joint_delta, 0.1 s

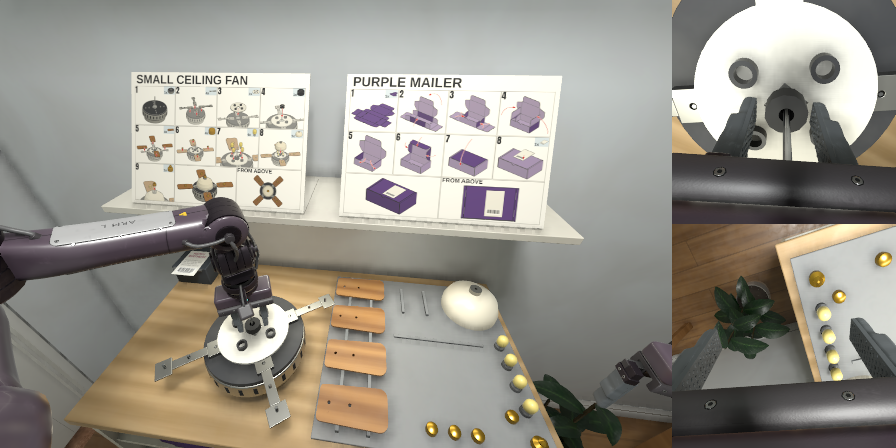R joints 146 61 -145 110 -78 21 129, 434 -358 1055, 0 0 -100, 0 100 0, 110. L joints 106 68 -113 110 -80 2 168, 428 331 960, 0 0 -100, -60 80 0, 45. Torso joints 763. Base. Head 19 34. Camera 139 28 1492, 78 26 -56, 32 -95 0

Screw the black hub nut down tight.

L500501500500501501499495 B500500500
